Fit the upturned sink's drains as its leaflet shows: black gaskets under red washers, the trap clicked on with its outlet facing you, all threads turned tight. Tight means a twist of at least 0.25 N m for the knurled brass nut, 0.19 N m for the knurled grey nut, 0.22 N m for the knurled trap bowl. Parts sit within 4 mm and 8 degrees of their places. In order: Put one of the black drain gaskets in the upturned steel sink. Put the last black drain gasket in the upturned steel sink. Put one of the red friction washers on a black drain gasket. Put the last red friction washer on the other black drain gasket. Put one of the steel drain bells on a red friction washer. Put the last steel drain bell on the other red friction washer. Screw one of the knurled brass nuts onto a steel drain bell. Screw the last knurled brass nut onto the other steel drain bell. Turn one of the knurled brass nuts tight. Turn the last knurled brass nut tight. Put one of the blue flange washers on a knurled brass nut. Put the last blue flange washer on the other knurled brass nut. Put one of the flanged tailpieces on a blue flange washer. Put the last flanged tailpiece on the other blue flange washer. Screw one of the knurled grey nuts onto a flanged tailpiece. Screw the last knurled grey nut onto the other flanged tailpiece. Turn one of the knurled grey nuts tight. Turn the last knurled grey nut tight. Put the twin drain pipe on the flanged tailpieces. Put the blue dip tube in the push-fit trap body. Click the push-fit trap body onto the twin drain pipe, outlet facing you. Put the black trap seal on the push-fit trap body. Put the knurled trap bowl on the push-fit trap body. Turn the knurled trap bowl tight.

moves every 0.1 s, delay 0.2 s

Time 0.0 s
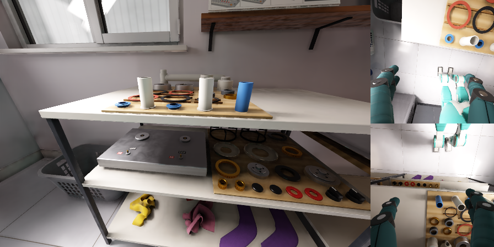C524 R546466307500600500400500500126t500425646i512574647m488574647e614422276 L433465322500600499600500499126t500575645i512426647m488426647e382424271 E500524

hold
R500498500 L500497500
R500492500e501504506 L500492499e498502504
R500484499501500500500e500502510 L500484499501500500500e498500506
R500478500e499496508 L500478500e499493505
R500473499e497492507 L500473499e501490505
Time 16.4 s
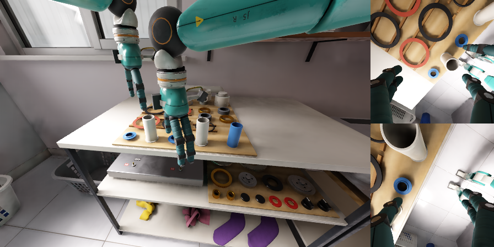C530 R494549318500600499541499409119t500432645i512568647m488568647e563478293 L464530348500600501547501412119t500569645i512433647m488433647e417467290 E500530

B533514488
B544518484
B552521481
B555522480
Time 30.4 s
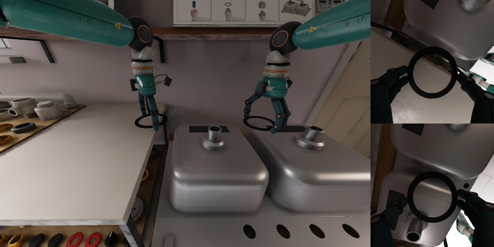C530 R565549348501600499541499409096t500443645i512556646m488556646e599475283 L472548346500600501547501412094t500557645i512445646m488445646e423476291 E500530

B501467500
B500468499
B500469499
B500470500
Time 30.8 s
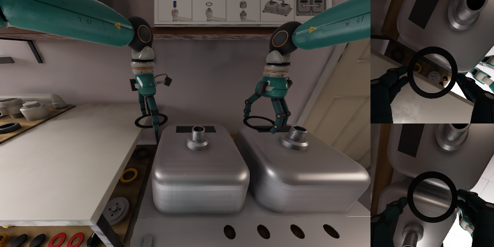C530 R565549348501600499541499409096t500443645i512556646m488556646e599475283 L472548346500600501547501412094t500557645i512445646m488445646e423476290 E500530

B500471500
B500472500
B500474500
B500475500
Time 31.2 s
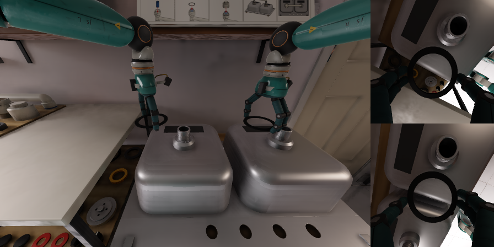C530 R565549348501600499541499409096t500443645i512556646m488556646e597475283 L472548346500600501547501412094t500557645i512445646m488445646e422476291 E500530

B500475500
B501476500
B501478500
B500479500
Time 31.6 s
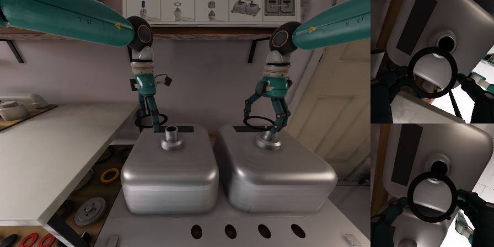C530 R565549348501600499541499409096t500443645i512556646m488556646e598475283 L472548346500600501547501412094t500557645i512445646m488445646e422476291 E500530

B500480500
B500481500
B500483500
B500484500
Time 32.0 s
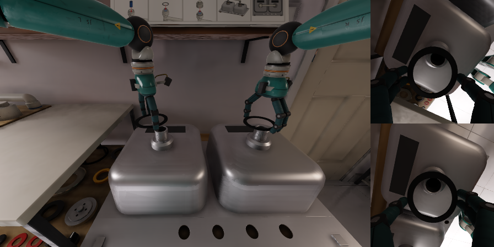C530 R565549348501600499541499409096t500443645i512556646m488556646e599475283 L472547346500600501547501412094t500557645i512445646m488445646e423476291 E500530

B500485499
B500486499
B500488500
B500489501
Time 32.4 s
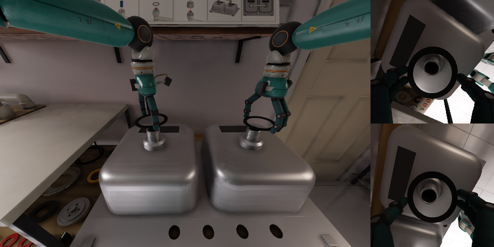C530 R565549348501600499541499409096t500443645i512556646m488556646e598475283 L472548346500600501547501412094t500557645i512445646m488445646e423476291 E500530

B500491500
B500492500
B500493500
B500494500
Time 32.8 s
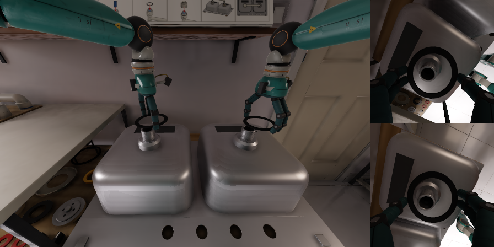C530 R565549348501600499541499409096t500443645i512556646m488556646e598475283 L472548346500600501547501412094t500557645i512445646m488445646e423476291 E500530

B500496500
hold
hold
hold
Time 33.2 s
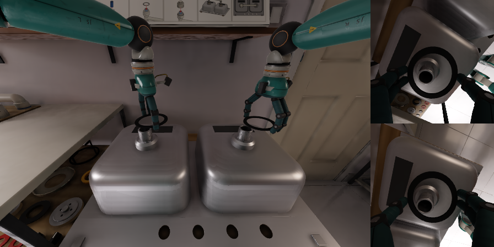C530 R565549348501600499541499409096t500443645i512556646m488556646e599475283 L472548346500600501547501412094t500557645i512445646m488445646e423476291 E500530

hold
hold
R489501501501500501500 L490504500
R478503503502500501500 L480508501
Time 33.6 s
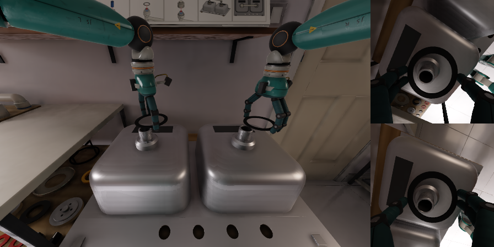C530 R565549348501600499541499409096t500443645i512556646m488556646e599475283 L472548346500600501547501412094t500557645i512445646m488445646e423476291 E500530

R476508503502500501500 L479515501
R482515503502500501500 L486520500501500500500
R491522501 L494524500
R497524500 L499524500
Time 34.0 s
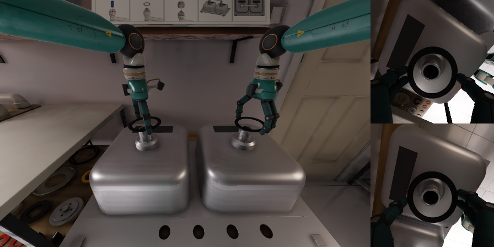C530 R557551349499600502541502409096t500443645i512556646m488556646e596476285 L465552346500600501547501412094t500557645i512445646m488445646e420478289 E500530

R500522500 L500522500
R500519500 L500519500
R500511500t500501500 L500510500
L500503500
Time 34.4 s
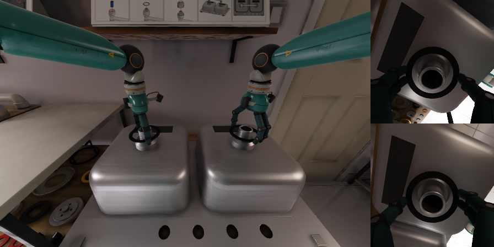C530 R555562349499600502541503409097t500442645i512556646m488556646e592482285 L464563346500600501547501412095t500558645i512445646m488445646e421484288 E500530

hold
hold
R500504500t500502500 L500504499t500498500
R500507500t500501500i500499500m500499500 L500508499499500500500t500499500i500501500m500501500
R500509499501500500500t500500501i500501500m500501500 L499510499t500499500i500501500m500501500
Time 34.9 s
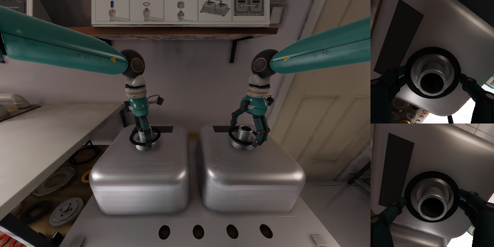C530 R555563349499600503541503409100t500440645i512557646m488557646e591483285 L464564346500600502547501412099t500560645i512443646m488443646e421485288 E500530

R501508500t500499500i500502500m500502500 L500509500t500500501i500499500m500499500
R501508500t500498500i500503500m500503500 L500509500t500501500i500498500m500498500
R500508500t500497500i500504500m500504500 L500508500t500502500i500497500m500497500
R500506500t500490500i500512500m500511500 L500505500t500509500i500488500m500488500
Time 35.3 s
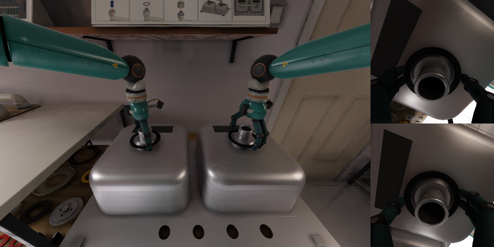C530 R555567349499600504541504409105t500438645i512559646m488560646e591485285 L464568346500600501547501412105t500563644i512441646m488441646e423487288 E500530

Rt500490501i500512501m500512501 Lt500513500i500484500m500485500
Rm500508500 Lt500508501i500490501m500490501
Ri500502500 Lt500502501i500498501m500497501
Lt500498501
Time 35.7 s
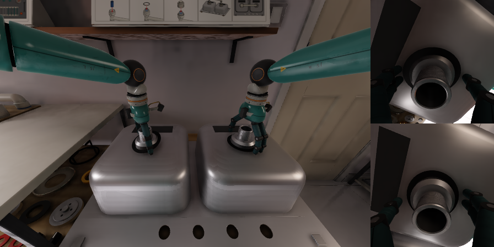C530 R555569349499600503541504409126t500428645i512572646m488572646e590486285 L464570346500600501547501412126t500574645i512427646m488428646e423488288 E500530

Ri500499500 L500500500500502500500t500493500i500505500m500505500
Rt500501500 L500498500500510500500t500487500i500512500m500512500
L500495500500518500500i500512500m500511500
L500492500500525500500t500491500i500512500m500511500
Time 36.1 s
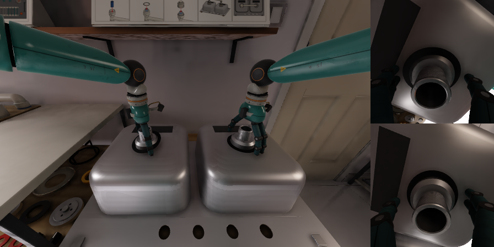C530 R555569349499600503541504409126t500426646i512572646m488572646e590486285 L464570346500600501545501410123t500570646i512430647m488430647e423488288 E500530

L500492500500529500500t500494500i500504500m500504500
L500492500500531500500t500495500i500499500m500504500
L500492500499531500500t500496500m500504500
L500491500499531500500t500501500
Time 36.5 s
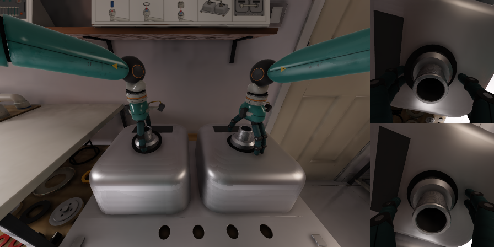C530 R555569349499600503541504409126t500427646i512572647m488572646e590486285 L464567346500600501513501401100t500559646i512441647m488441647e422486288 E500530

L500492500500531500500t500500499m500503500
L499493499500531501500t500502500i500502500m500501500
L499495499500529501500t500499500m500501500
L500497499500519500500t500498500i500505500e499488503
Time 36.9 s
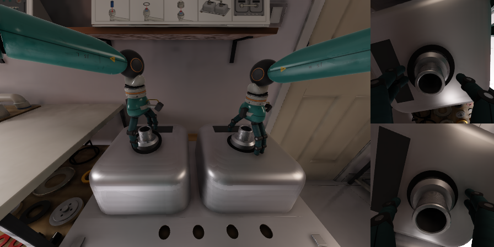C530 R555569349499600503541504409126t500427646i512572647m488572646e590486285 L464563346501600501461501408097t500557645i512439647m488445647e420483289 E500530

L500499499t500498500i500505500
L499499500500501500500i500505500
Lt500499500i500501500m500502500
Li500501500m500501500
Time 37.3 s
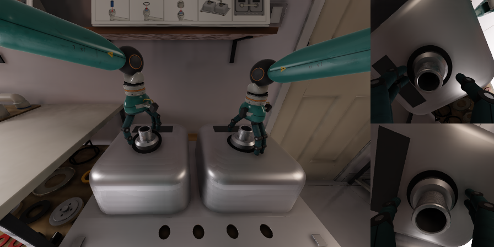C530 R555568349499600503541504409126t500427646i512572647m488572646e591486285 L464562345500600501441501419094t500556645i512444647m488445647e420480289 E500530

Li500502500m500502500
Lt500501500i500501500m500501500
Lt500501500m500499500
Lt500501500m500499500
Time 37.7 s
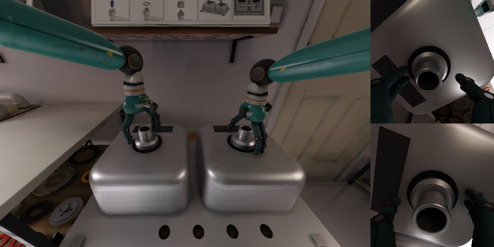C530 R555568349499600504541504409126t500427646i512572647m488572646e591486285 L463562346500600501441500419091t500555645i512446647m488447647e420480289 E500530

L501501500t500499500
L502505502500495500500
L503509503499491500500
L503511502499493500500
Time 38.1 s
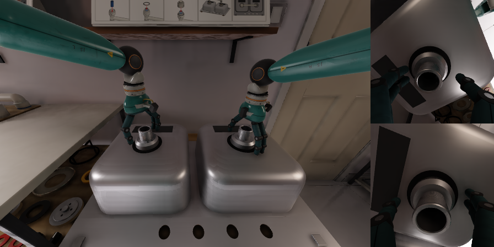C530 R555568349499600504541504409126t500427646i512572647m488572646e591486285 L464562346500600501442500419092t500555645i512446647m488446647e420480289 E500530

L503511502500496500500
L501511501
L500510500
L499507500
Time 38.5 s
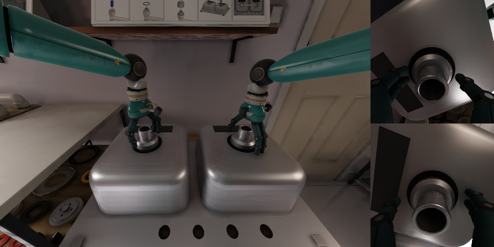C530 R555568349499600503541504409126t500427646i512572647m488572646e591486285 L465567347500600500450500413091t500555645i512446647m488446647e424483290 E500530

hold
L500495500
L500488500
L500490500
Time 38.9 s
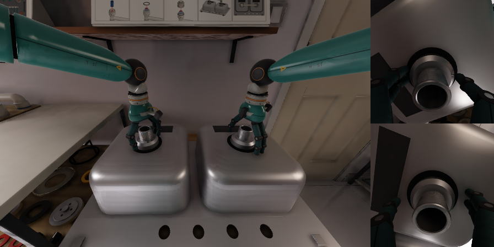C530 R555568349499600503541504409126t500427646i512572647m488572646e591486285 L465569347500600500450500414091t500555645i512446647m488446647e425485289 E500530

hold
hold
hold
R500494500t500501500i500499500m500498500 Lt500504500i500496500m500496500
R500488500t500502501i500498501m500497501 Lt500513500i500487500m500487500
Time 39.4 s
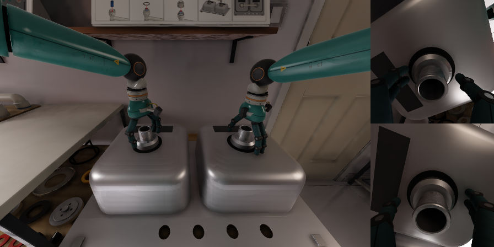C530 R555568349499600503541504409126t500427646i512572647m488572646e591486285 L465566347500600500450500413091t500555645i512446647m488446647e424483290 E500530

R500483500t500501500i500499500m500499500 Lt500516500i500485500m500484500
R500481500t500502501i500498501m500498501 L500498500t500512500
R500480501 L500488500
R500481500t500500499i500500499m500500499 L501477500
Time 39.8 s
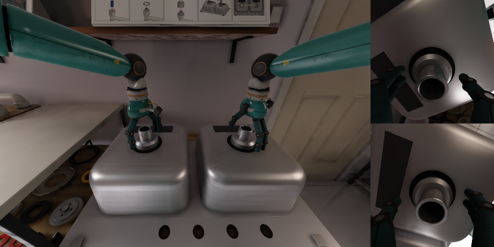C530 R555563349499600504541504409124t500429646i512570647m488570647e593482285 L465566347500600500450500414118t500568646i512433647m488433647e423482290 E500530

R498481500i500500499m500501499 L501470500
R495482500500498500500t500499499 L500469499500498500500
R489485500499493500500m500501500 L501473496500489500500
R481490500499487500500 L502481492500479500500
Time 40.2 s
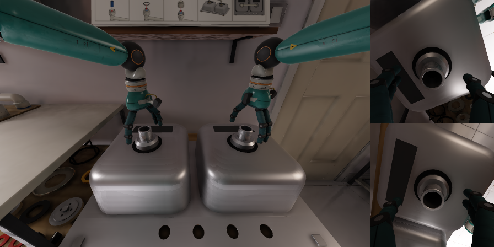C530 R555554349499600504541504409123t500429645i512569647m488570646e594478285 L465556347500600500450500413124t500571646i512430647m488430647e420476290 E500530

R474494501499483500500 L503487488500472500500e492487498
R470497501500481500500 L504491485500469500500
R469497501500481500500 L505495483500467500500
R469498500499480499500 L505500482500466500500
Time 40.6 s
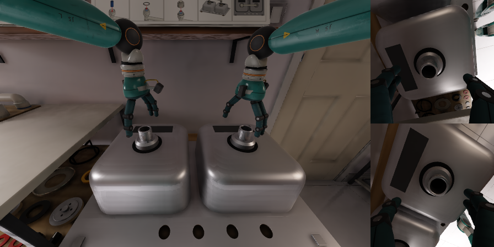C530 R547551349498600502556503417124t500429645i512570646m488570646e590477287 L466549343500600500475500403124t500571646i512430647m488430647e417472289 E500530

R469497500499480499500 L505501482500466500500
R469497500500481500500 L505500482500466499500
R469497501500481500500 L505500481500466499500
R469497501500480499500 L505500481500467500500
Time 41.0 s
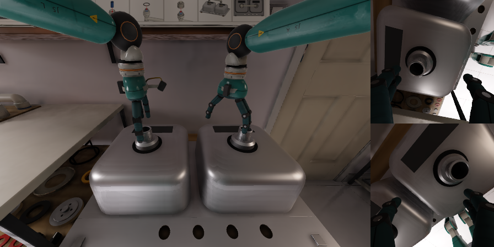C530 R532550349499600501580502440124t500429645i512570646m488570646e577477291 L468548334499600500531500405124t500571646i512430647m488430647e413470288 E500530

R469497500500480499500 L506500482500467500500
R469498500500481500500 L505500482500466500500
R469498500499481500500 L505500482500466500500
R470497501500481499500 L505501482500466500500
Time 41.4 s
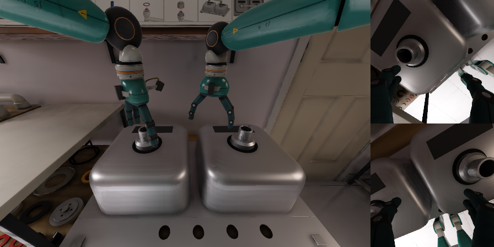C530 R518548349500600501594501467124t500429645i512570646m488570646e565477292 L470548326500600500573501432124t500571646i512430647m488430647e410469287 E500530

R473497501500483499500 L505502483500466500500
R478498500500486500500 L504504485500468500500
R483499500500490500500 L503507491500473500500e499501500
R489499500500493500500 L502508496500479500500
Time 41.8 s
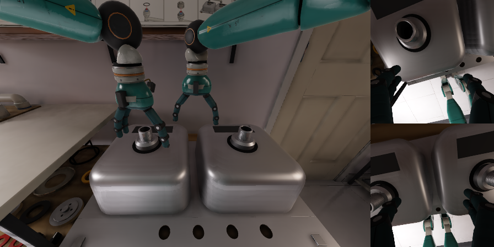C530 R507547349500600500600500491124t500429645i512570646m488570646e555477292 L472548319499600500595501470124t500571646i512430647m488430647e409470286 E500530

R494499500 L501505499500488500500
hold
R500500500500500500500
hold
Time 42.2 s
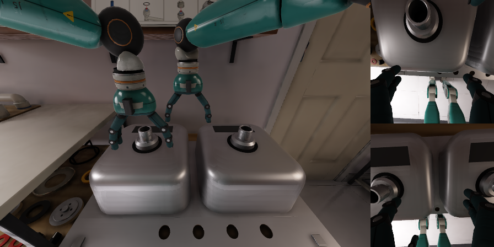C530 R502547349501600500600499502124t500429645i512570646m488570646e549476292 L473551317499600500600501501124t500571646i512430647m488430647e409470286 E500530

hold
B500501500
B500502500
B500503500
B500505500
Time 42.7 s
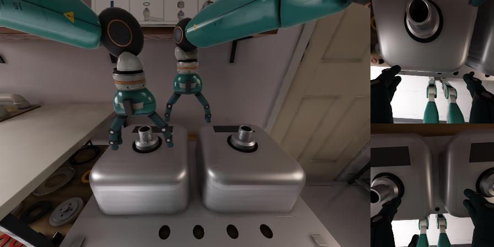C530 R502547349500600500600500502124t500429645i512570646m488570646e549476292 L473551317499600500600501502124t500571646i512430647m488430647e409470286 E500530

B500506500
B500507500
B500509500
B500510500
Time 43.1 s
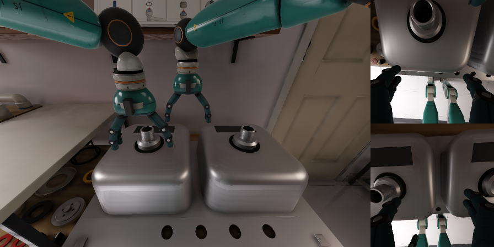C530 R502547349500600500600500502124t500429645i512570646m488570646e549476292 L473551317499600500600501502124t500571646i512430647m488430647e409470286 E500530

B500511500
B500513500
B500514500
B500515500
